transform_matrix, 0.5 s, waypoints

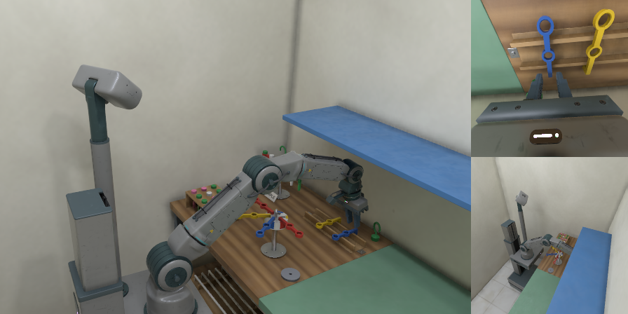R 761 -2 73, 25 1 -97, -7 100 0, 26. Base. Camera -287 -1035 934, 43 81 -40, 89 -46 3
matrix: -0.966 -0.067 0.248 0.761 -0.065 0.998 0.015 -0.002 -0.249 -0.002 -0.969 0.073; gripper: 0.026
base: 0.000 0.000 0.000

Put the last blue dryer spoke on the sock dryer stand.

matrix: -0.968 -0.068 0.242 0.773 -0.066 0.998 0.016 0.000 -0.242 0.000 -0.970 0.042
